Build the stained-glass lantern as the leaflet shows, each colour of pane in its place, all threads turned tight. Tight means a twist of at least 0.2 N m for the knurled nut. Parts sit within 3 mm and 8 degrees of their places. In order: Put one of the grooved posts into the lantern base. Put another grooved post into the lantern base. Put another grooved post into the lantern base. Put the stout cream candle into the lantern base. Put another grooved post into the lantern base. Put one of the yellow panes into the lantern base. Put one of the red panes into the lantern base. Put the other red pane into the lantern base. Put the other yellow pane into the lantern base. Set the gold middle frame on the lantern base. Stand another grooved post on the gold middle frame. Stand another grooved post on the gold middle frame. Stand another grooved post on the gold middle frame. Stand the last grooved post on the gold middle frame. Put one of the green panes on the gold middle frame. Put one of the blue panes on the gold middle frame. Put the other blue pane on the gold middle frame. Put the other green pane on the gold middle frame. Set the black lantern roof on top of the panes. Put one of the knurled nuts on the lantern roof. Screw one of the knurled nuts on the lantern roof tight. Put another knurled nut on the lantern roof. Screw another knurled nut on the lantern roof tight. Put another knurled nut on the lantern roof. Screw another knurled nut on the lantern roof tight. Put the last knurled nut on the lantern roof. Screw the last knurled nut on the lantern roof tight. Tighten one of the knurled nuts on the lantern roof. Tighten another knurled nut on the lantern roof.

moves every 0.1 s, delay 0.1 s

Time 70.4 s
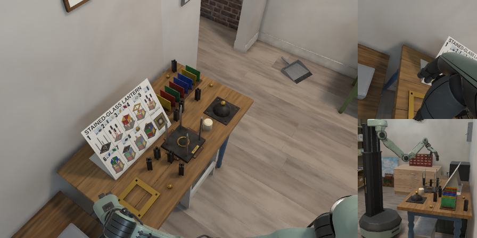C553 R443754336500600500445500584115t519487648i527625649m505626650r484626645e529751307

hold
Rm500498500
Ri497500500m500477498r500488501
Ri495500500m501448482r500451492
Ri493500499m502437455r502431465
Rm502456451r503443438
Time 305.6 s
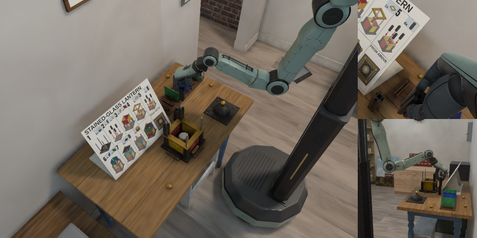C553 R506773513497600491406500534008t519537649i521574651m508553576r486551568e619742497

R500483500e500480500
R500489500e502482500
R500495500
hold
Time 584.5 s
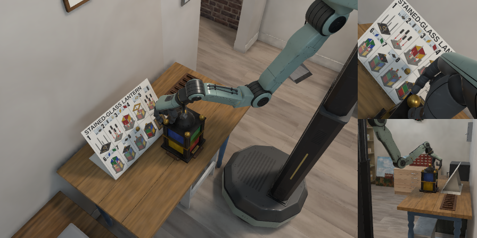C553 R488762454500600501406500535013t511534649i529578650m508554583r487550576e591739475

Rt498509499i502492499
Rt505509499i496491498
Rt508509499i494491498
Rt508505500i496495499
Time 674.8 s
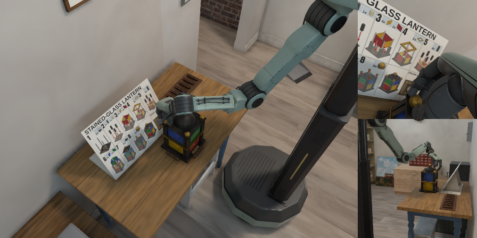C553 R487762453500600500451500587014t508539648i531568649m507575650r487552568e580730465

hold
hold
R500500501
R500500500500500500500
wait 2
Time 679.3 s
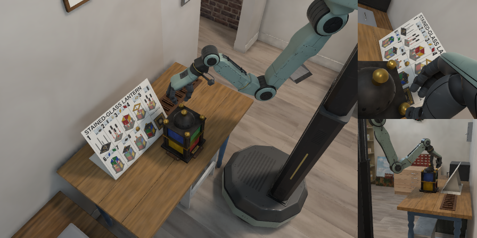C553 R505753478500600500402500482030t519532649i531581650m508581650r487548579e603747492

R500506501500496500500
hold
hold
R500504500
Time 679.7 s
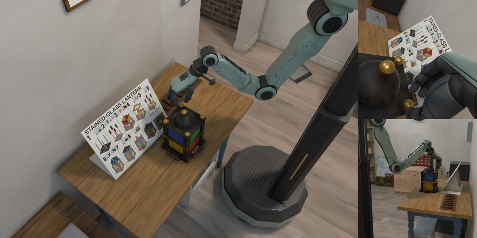C553 R505756478500600500403500474030t519532649i531581650m508581650r487548579e604747493

R500509500
R501512501499500499500
R501512501
R500511501
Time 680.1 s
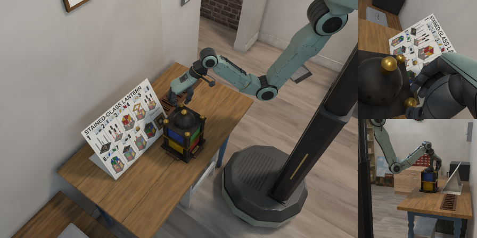C553 R505759478501600500403501474030t519532649i531581650m508581650r487548579e605748493

R500508500
R500504500
hold
hold
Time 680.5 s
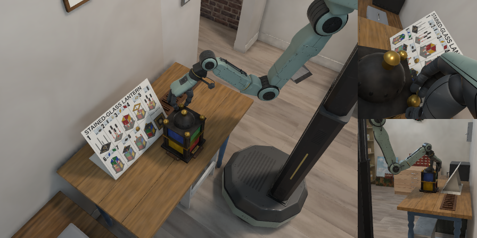C553 R505762478500600499403500474030t519532649i531580650m508581650r487548579e607748493

Rt500502500i500498500m500498500
Rt500505500i500495500m500495500
Rt500505500i500494500m500495500
Rt500501500i500494500m500495500
Rt500499500i500494500m500495500
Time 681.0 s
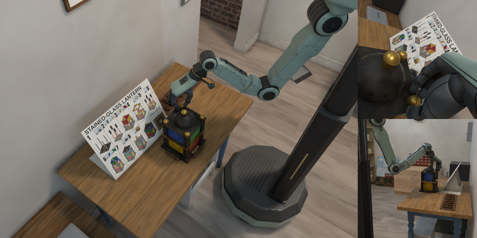C553 R505762478500600499403500474023t519535649i531577650m508577650r487548579e607748493

Ri500494500m500495500
Ri500493500m500495500
Rt500507499i499496499m500498499
Rt501518495i498492496m499494496r500500497
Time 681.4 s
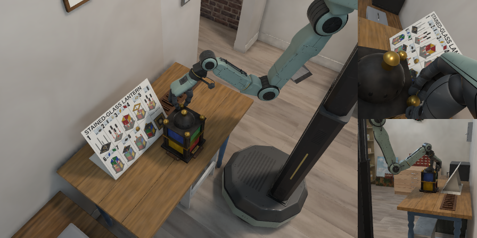C553 R505762478500600499403500474020t519533649i531571651m508572650r487548579e607748493

Rt503528491i497488494m499489494r500500496
R501502500500501500500t503530490i497486494m499488494
R500502500500507500500r500500497
R500501500500514500500m500487494r500500497
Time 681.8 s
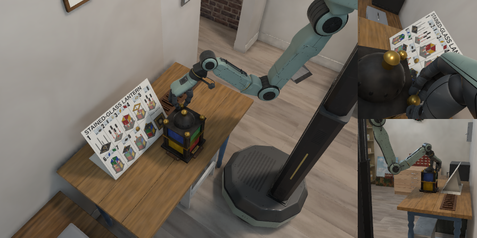C553 R505762478500600499403500475018t519535649i531571650m508573649r487548576e607748493

R500501500500516500500r500500497
R500501500500517500500r500501497
R499501500501517500500r500501497
R500501500501517499500r500501497
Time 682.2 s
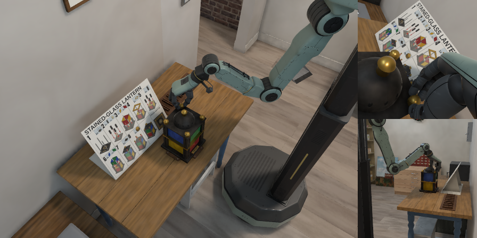C553 R505762478500600499400500497013t516539648i530570650m508572649r487549572e609749491

R500501501500517499500i498486496m499487495r500501497
R500501502500517500500
R500501502500517500500
R500502502500517500500t505525491i497487495m499485494r499502499
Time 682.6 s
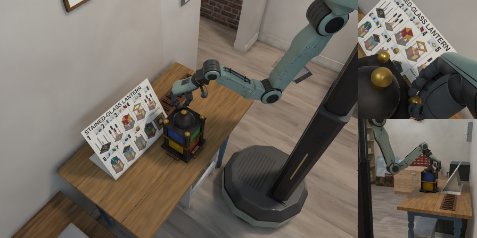C553 R505762478500600499403500523011t518540647i531568650m508572650r487550568e609748489

R500502502500517499500
R501502503500517499500
R500502503500517499500
R500502503500516499500
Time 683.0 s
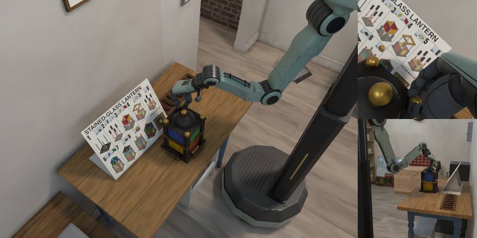C553 R505762478499600499412500547008t519542647i531565649m508573651r486552567e607748486

R501502503500510499500
hold
Rm499483492
Rt496519493m499482492
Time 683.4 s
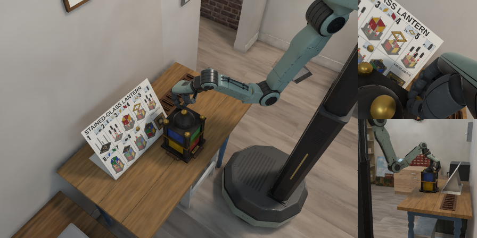C553 R505762477499600499420500559002t525546646i530560647m508573651r486552567e605747484

R500500501500500500500
hold
R501500502
Rt495521492
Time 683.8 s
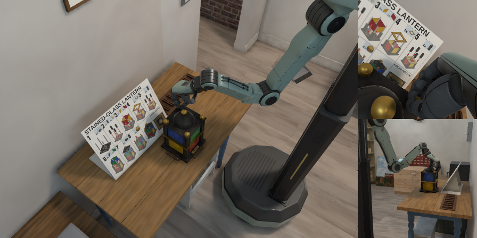C553 R505762477499600499420499559003t525545647i530560647m509573651r486552567e604747484

R500500500500500500500
hold
R501500501
Rt494522491i499496498
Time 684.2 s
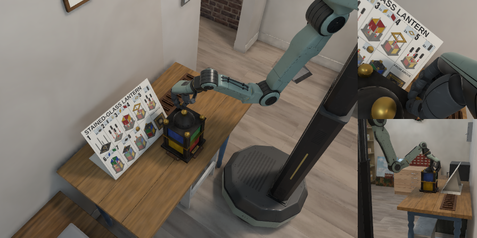C553 R504762477499600499420499560005t525544648i530560647m509574652r486552567e604747484

Rt496520492m499482491
Rt497510496i499498499m499490496
Rt499500500i500499500m500499500
Rt499500500i500501500m500499500
Rt499500500m500500499
Rt499500500i500501500m500500499
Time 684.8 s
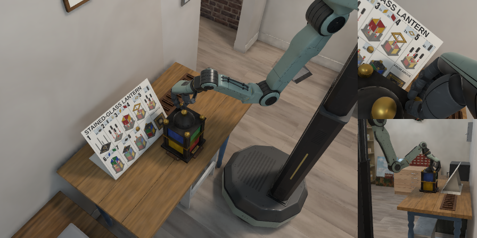C553 R505762477499600499420499560009t525541648i530562648m508577652r486552567e604747484

Rt499499500i500502500m500500499
Rt499495500i500507500m500504499r500499501
Rt496489500i501512500m500506498r500498505
Rt495488500i501517501r501497508
Rt496494500i500515502m500501499r501497508
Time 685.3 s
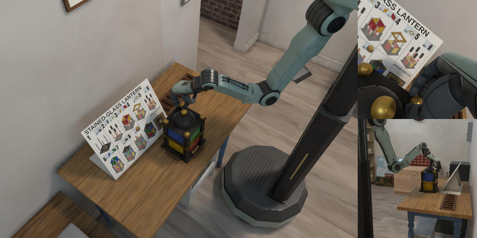C553 R505762477499600500420499560024t523534648i531572647m508582650r486550571e604747484

Rt498500501i499507502r500499506
Ri499500501m500498500r500500504
hold
Ri500499500
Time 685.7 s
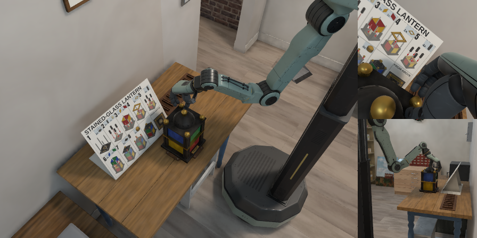C553 R505762477499600499420499559031t520531649i530581650m508581650r486548579e605747484

Rr500500501
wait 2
R501502502500492499500
R502503504500484499500
R503502504500482499500
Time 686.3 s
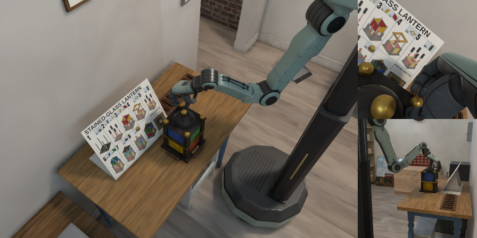C553 R505762477500600500417500555030t520531649i530581650m508581650r487549580e605747484

R502502502500482500500
R500502501500482500500
R500502500500482500500t498499500
R500502501500482500500
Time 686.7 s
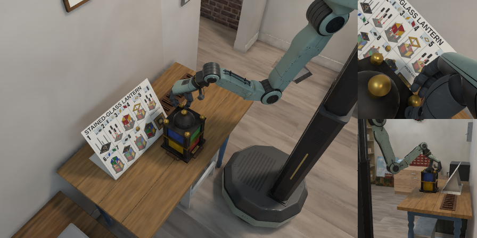C553 R505762478501600500405501530030t521532649i530581650m508581650r487549580e608748488

R501502501500482500500
R501502501500481500500
R501502501500481500500t498499500
R500502501499482501500
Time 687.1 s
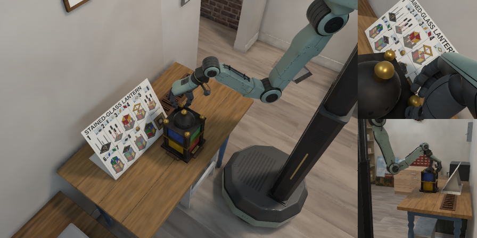C553 R505762478501600500400501502030t520532649i530581650m508581650r487549580e609749490

R500502501499483501500t497498500
R500502501500490500500
hold
R501501500t501500500
